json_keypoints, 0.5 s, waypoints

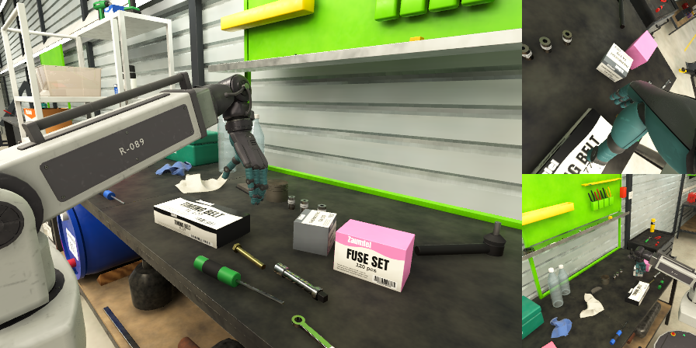R 537 50 127, -15 37 -92, 20 -90 -39, 93, tips 15 -10 122, 21 103 119, 4 105 123, -13 105 119, -28 102 98. Camera 57 -511 344, 67 70 -24, 72 -69 0
{"arm": {"points": [554.5, 6.2, 237.1, 525.4, 101.0, 149.0, 548.6, -0.5, 104.7], "thumb": [14.9, -9.7, 122.0], "index": [21.3, 103.4, 119.1], "middle": [4.0, 105.1, 122.9], "ring": [-12.5, 105.4, 119.5], "little": [-28.4, 101.5, 98.4]}}

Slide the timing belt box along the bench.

{"arm": {"points": [541.3, 12.1, 218.7, 525.5, 113.9, 135.2, 532.6, 12.2, 86.4], "thumb": [14.8, -9.7, 122.0]}}
